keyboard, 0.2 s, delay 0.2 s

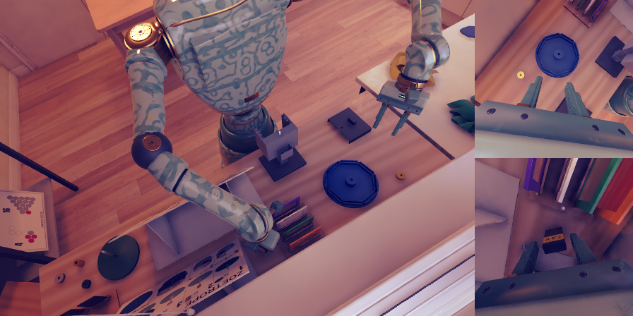R -68 810 176, -1 100 -1, 87 0 -50, 60. L 321 674 457, -26 90 -34, -80 0 60, 42. Base. Camera 1609, -15 85 50, 99 17 0

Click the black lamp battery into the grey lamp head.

-
